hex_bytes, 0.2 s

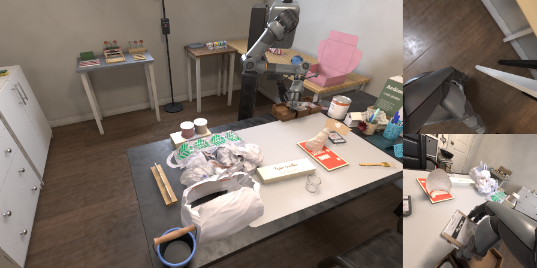R 599 686 1267, 12 98 -17, -67 -5 -74, 75, tips 17 2 124, 28 94 125, 6 94 125, -14 42 56. L 755 914 1774, 39 41 -82, -3 -89 -46, 96, tips 17 13 122, 29 -106 123, 6 -107 125, -18 -107 121. Base. Camera 1570, -1 59 81, 100 1 0

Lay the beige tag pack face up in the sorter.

5F87EA86D7F06B6AAF5F7800800800800800800800800800800800800800800800800800800000800800800800800800800800800800800800800800800
